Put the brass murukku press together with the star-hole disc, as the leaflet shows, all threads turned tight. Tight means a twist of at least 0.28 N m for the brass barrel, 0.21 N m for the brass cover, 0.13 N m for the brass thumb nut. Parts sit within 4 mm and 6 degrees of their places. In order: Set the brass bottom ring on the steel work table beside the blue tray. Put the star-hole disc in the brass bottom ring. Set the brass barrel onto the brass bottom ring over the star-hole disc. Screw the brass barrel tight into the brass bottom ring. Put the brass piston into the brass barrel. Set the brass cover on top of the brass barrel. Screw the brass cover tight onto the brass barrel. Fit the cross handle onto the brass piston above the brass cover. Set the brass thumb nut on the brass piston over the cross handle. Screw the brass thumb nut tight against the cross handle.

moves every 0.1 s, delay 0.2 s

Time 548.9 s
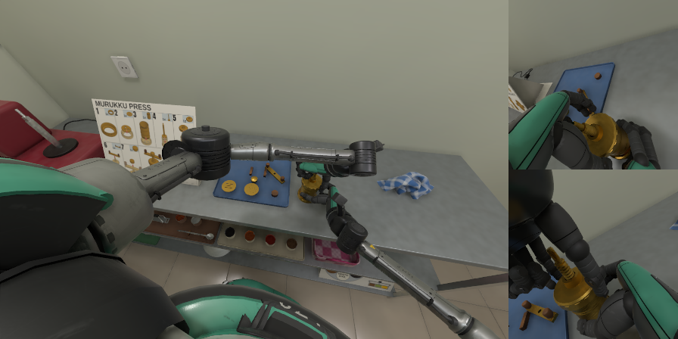C549 R547631336442550564574500567050t515513625i524576625m506578625r490543556l478542551e599587219 L545616336500600500553500415076t514499624i524407625m506408625r490459566l478460559e473561314 E523546

Lt501494500i499507500m500506500
Lt501488500i499512500m500511500
Lt500487500i500513500m500512500
Lt500501500i500512500m500512500
Lt500493500i500503500m500501500r500500499
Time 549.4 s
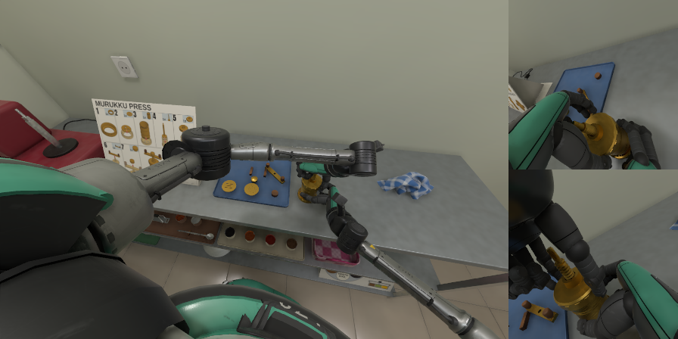C549 R547631336442550564574500567050t515513625i524576625m506578625r490543556l478542551e599587218 L545616335500600500553500415066t515495624i524414625m506413625r490459566l478460559e473561314 E523546

Lt501479499i499507500m500504499r500500497l501500498
Lt502464496i498511499m500508498
Lt502464494i498514498m500512497r500500497l501500497
L499500501t502465494i499517498m500514497r500500497
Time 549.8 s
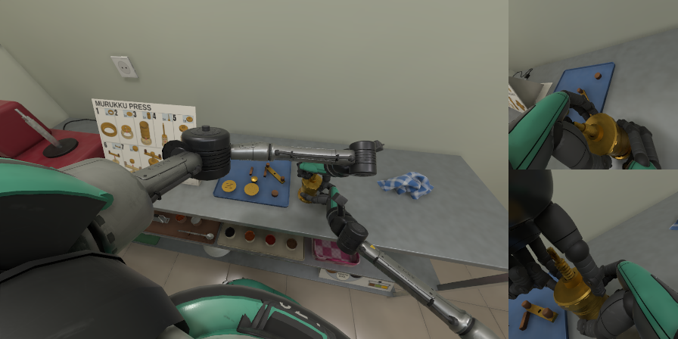C549 R547631336442550564574500567050t515513625i524576625m506578625r490543556l478542551e599587218 L545616335500600500553500415062t515495624i524417626m506418625r490459565l478460559e473561314 E523546

L499501501l500500498
L499502501500506500500r500500497l500500498
L499502501500518500500l500499498e485495508
L499503502501532500500
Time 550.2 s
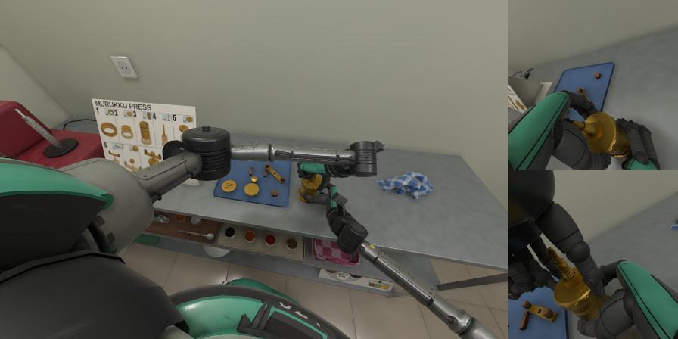C549 R547631336442550564574500567050t515513625i524576625m506578625r490543556l478542551e599587219 L545616335500600500552500415060t515492625i524417625m506418625r490460561l479460555e473561314 E523546

L499503502500543500500r500499497l500499498
L499503502500549500500e457486514
L499503502500552500500
L499503501500552500500i498517498r500499498l500499498
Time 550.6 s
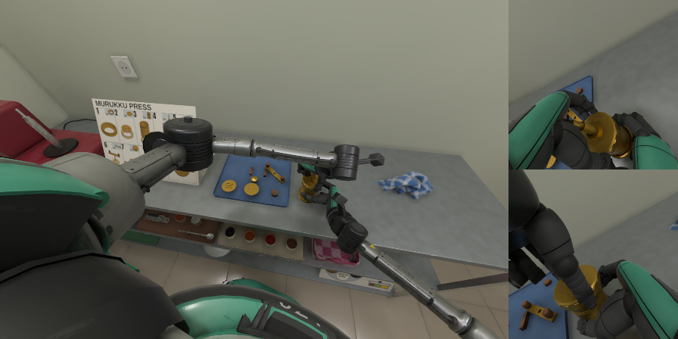C549 R547630336442550564574500567050t515513625i524576625m506578625r490543556l478542551e599587219 L545616336500600500506500400060t515492625i524417625m507418625r490459558l478459553e464558318 E523546

L499503501500552500500e460486505
L499503501500552499500
L499503501500551499500
L499503500500548500500e486480503
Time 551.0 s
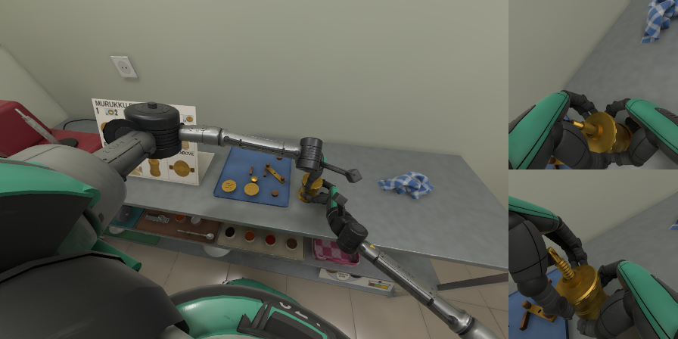C549 R547630336442550564574500567050t515513624i524576625m506578625r490543556l478542551e599587219 L545617335499600500436500423060t516492625i524417625m507418625r490458556l478458551e447552322 E523546

L499503501500542500500
L498503501500537499500
L498502501500536499500
L498502501500536499500
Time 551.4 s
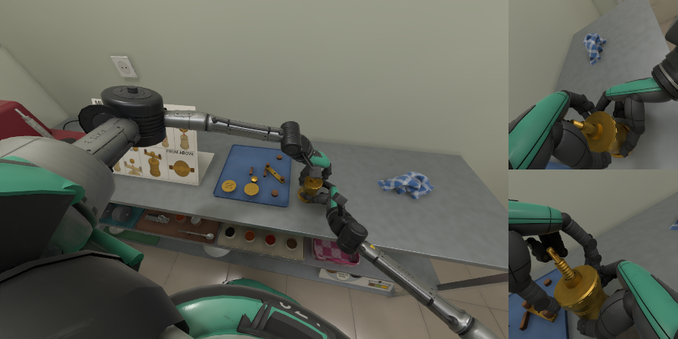C549 R547630336442550564574500567050t515513625i524576625m506578625r490543556l478542551e599587219 L545617335499600500403499477060t517491625i524416625m506418625r490458556l478458551e441545323 E523546

L499503500499536500500t497468494i498520498m500515497r499499500
L499503499499537500500
L499503499500538500500t494468494i499521497
L498502499500529499500
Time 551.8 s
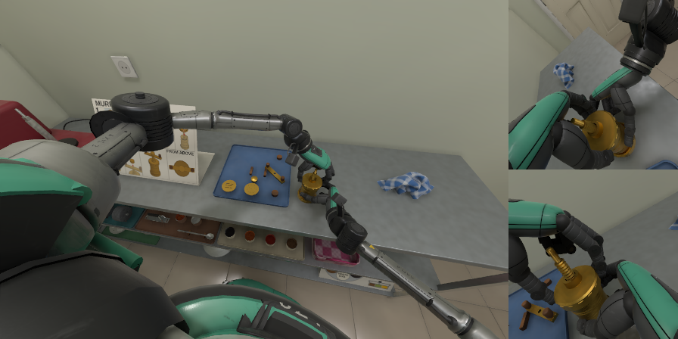C549 R547631336442550565575500567050t515512625i524576625m506578625r490543556l478542551e599587219 L545617336500600500404500526059t521491625i523415626m506418625r490458556l478458551e444547323 E523546

L498502498499515500500t491468494
L497502499
Rt500538490i499484496m499485496 Lt489469494
Lt492470495i500521498m501513497
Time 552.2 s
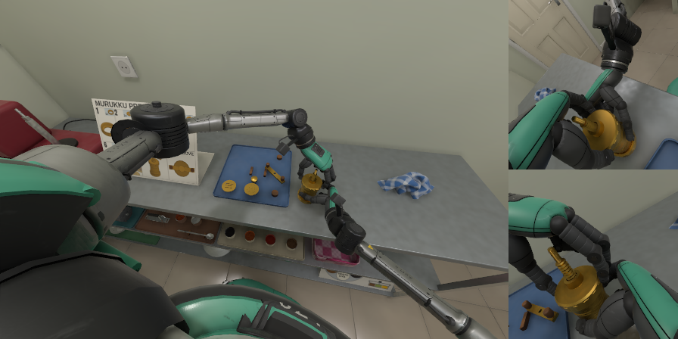C549 R547631336443550565575500566048t517512625i524574625m506576624r490543556l478542551e598587219 L546617336501600500416501554059t522490625i522414625m505418625r489457556l478458551e451552322 E523546

L497501500t495486499i500510500m501507499
L497499500t501500500i500499500m500501500
L497497500t501501500m500499500
L498495500t500502500i500499500m500499500
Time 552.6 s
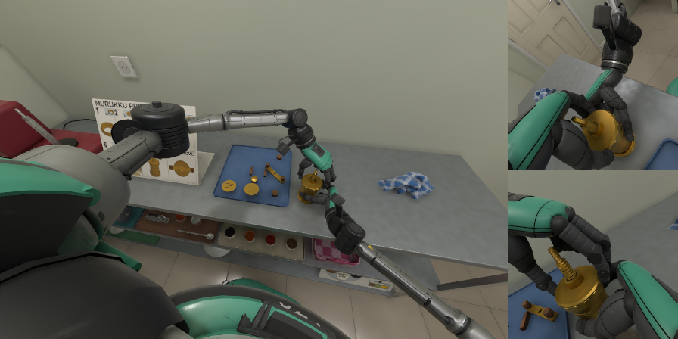C549 R547631336443550565575500566048t517512625i524573625m505576624r490543556l478542551e598587219 L545617335501600500416501554060t521490625i522413626m505417625r489457556l478458551e451552322 E523546

L498490499t500503500i501500500m501499500
L499483499t500504500i500499500m501499500
Rt500538490 L499475499501501500500t497508500i501493500m501493500r500502503l500501501
L500468499t495506500i501494500m501493500r500502507l501502505e497483504
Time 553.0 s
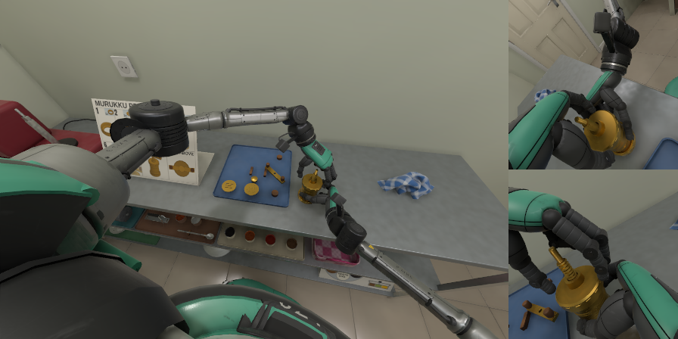C549 R547630336442550565574500567048t515512625i524574625m505576625r490543556l478542551e598587218 L545614335500600500417500555066t522493625i522410625m505414626r489457556l478458551e451551322 E523546

L500469499i501498500r500500505l500502504e499483504
L500474500t497500500i501503500r500500503l501501506
L500484500t498500500r500500502
Ll501501504
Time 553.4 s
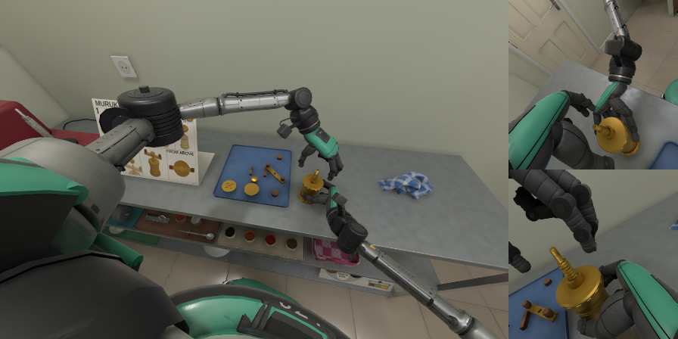C549 R547631336442550564574500567048t515513624i524574625m505577625r490543556l478542551e599587219 L545602336500600501417500556078t517499625i523405625m506408626r490459562l478460555e449545323 E523546

Lr500500502l500500502
Lr500500502l500500501
Rt501536492i498485497m501485497 Lr500501502
Rt500518498i499493499m500493499 L500492500t499495500i500506500m500506500
Rt500499500i500499500m499500500 L499481500t499489500i500512500m500511500
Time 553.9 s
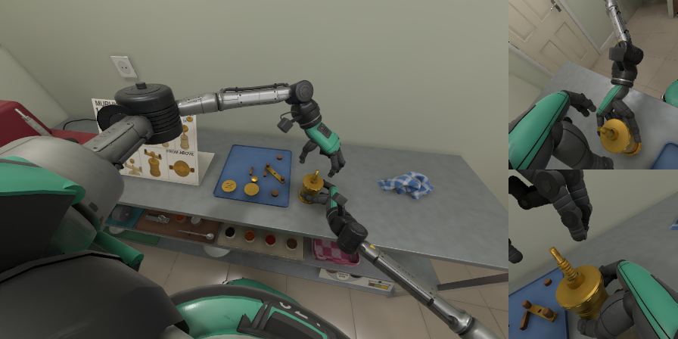C549 R547631336442550564574500567048t515513624i524574625m505577625r490543556l478542551e599587219 L545600336500600501417500556077t516499625i524407625m506407626r490459565l478461559e449544323 E523546

Ri500501500m499501500 L495478505499490500500t500489500i500512500m500512500
Rt500499500i500501500m500501500 L489485511499474500500t500490500i500512500m500512500
Rt500499500i500502500m500502500 L483496516500460500500t500491500i500512500m500512500e462485498
Ri500502500m500502500 L480505519500452500500t500491500i500505500m500506500e461482496
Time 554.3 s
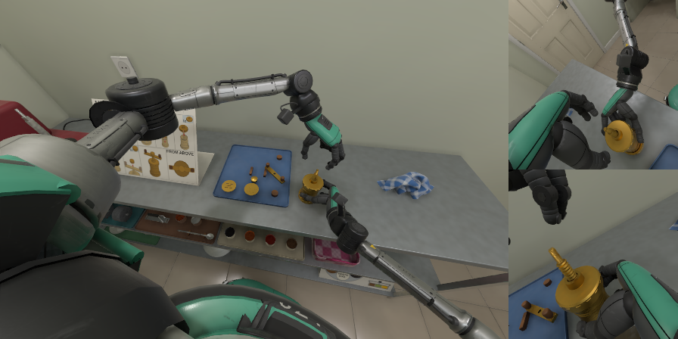C549 R547630336442550564574500567052t515509625i524575625m505578625r490543556l478542551e599587219 L543593337500600500412500547055t515489625i524419625m506419626r490460566l478461559e446541324 E523546

L479511520500450500500t500491500i500505500m500506500
Rm500499500 L480513519499451500500t500497499i500504499m500504499e477496495
Rt500501500i500502500m501499500r500499502l500499501 L480513520499451500500i500502500m500502500e483505495
Rt500502500r500500503l500500503 L479514521500449500500t500498500i500501500m500502500
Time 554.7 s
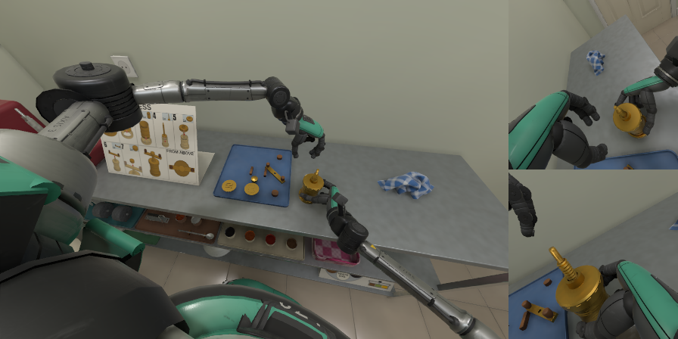C549 R547630336442550564574500567055t515509625i524577625m505580625r490543556l478542551e599587218 L535595345500600500402500482035t515479625i524428625m506429626r490460566l478461559e432535322 E523546

Rr500500503 L478514522500447500500t501487498i499505499m500506498r500500498l501500499
Rt500503500r500500502l500500502 L478514521500447500500t500498500i500501500m501500500r500500501l501500500
Rt501506500i499497500m501498500r500497507l501498506 L479514521500447501500i500499500r500500501
Rt501512499i499494499m500494499r500498504l501498503 L479514522500447501500l500500501e524508505
